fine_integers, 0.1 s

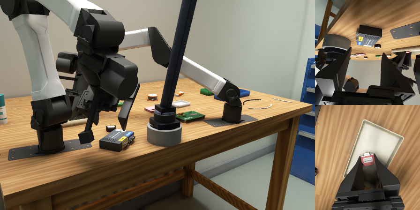R 239 237 24, -20 28 -94, 75 66 3, 30. L -20 165 76, 54 -41 -74, 67 74 8, 73. Camera -633 331 313, 86 -42 -28, -43 -90 3
23854,23675,2424,-11625,-25758,-2498,3021,-1970,16452,7612,9019,22387,-2512,7337

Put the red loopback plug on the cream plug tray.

23985,23925,2401,-11613,-25750,-2684,4418,-1990,16440,7603,9019,22387,-2513,7302
